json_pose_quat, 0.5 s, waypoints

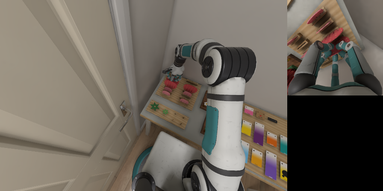R 604 299 104, 0 1 -100, 100 0 0, 20, tips 0 -18 146, 17 -6 146, 10 14 147, -10 15 147, -18 -6 146. Base. Camera 1 221 831, 44 24 -87, 48 -88 0
{"arm": {"position": [0.604, 0.299, 0.104], "rotation": [0.003, -0.708, -0.706, -0.001], "gripper": 0.020, "thumb": [0.000, -0.018, 0.146], "index": [0.017, -0.006, 0.146], "middle": [0.010, 0.014, 0.147], "ring": [-0.010, 0.015, 0.147], "little": [-0.018, -0.006, 0.146]}, "base": [0.000, 0.000, 0.000]}

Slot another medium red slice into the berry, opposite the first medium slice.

{"arm": {"gripper": 0.000, "thumb": [0.000, -0.011, 0.146], "index": [0.010, -0.003, 0.147], "middle": [0.007, 0.009, 0.147], "ring": [-0.006, 0.008, 0.147], "little": [-0.011, -0.003, 0.147]}}
